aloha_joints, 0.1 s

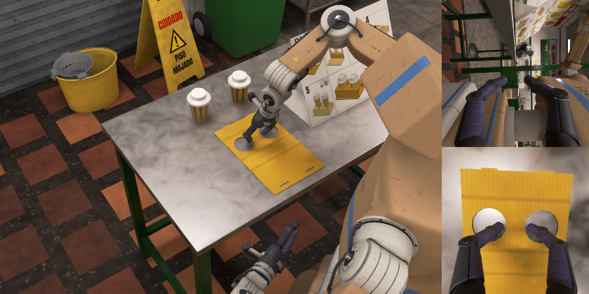R joints 108 19 -124 96 -64 -5 -76, 475 -241 16, 27 -15 -95, -48 -88 0, 41, tips 0 -29 146, 0 28 146. L joints 23 38 -57 93 -42 38 -164, 240 31 -1, -16 -99 0, 0 0 100, 30, tips 0 24 146, 0 -22 146. Torso joints 444. Base. Camera 71 785 1126, 32 -61 -73, -89 -45 -1
[0.405, 0.661, -1.001, 1.621, -0.741, 0.672, -2.862, 0.23, 0.000, 0.024, 0.146, 0.000, -0.022, 0.146, 1.889, 0.333, -2.163, 1.669, -1.123, -0.085, -1.335, 0.32, 0.000, -0.029, 0.146, 0.000, 0.028, 0.146, 0.444, 0.000, 0.000, 0.000]

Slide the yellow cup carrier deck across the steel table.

[0.405, 0.660, -1.001, 1.620, -0.742, 0.672, -2.862, 0.24, 0.000, 0.024, 0.146, 0.000, -0.023, 0.147, 1.887, 0.334, -2.164, 1.668, -1.120, -0.088, -1.336, 0.27, 0.000, -0.023, 0.146, 0.000, 0.023, 0.146, 0.444, 0.000, 0.000, 0.000]
